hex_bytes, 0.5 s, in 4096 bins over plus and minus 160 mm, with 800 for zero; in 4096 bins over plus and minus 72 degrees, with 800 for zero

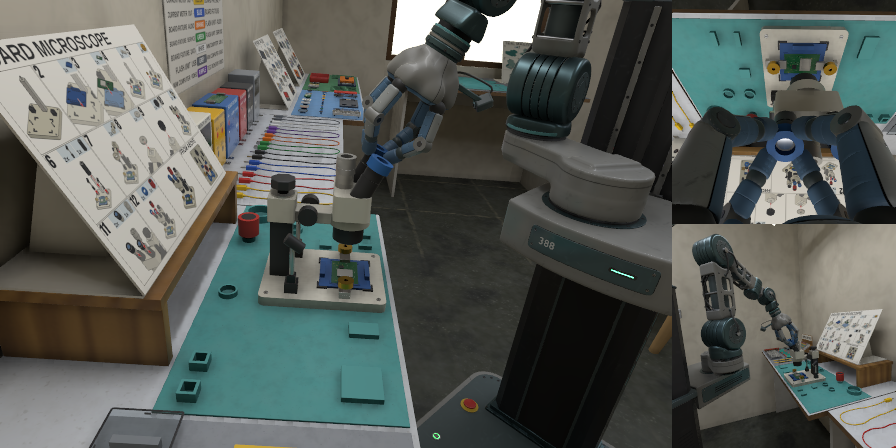R 84 199 699, -44 90 2, -64 -30 -71, 27, tips 0 -22 156, 23 0 156, 0 25 157, -23 0 157. Base. Camera 1215, 3 43 90, 100 -7 0

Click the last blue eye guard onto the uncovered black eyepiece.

8047F87D3800800800EC3800800800800800800800800800800800800800800800
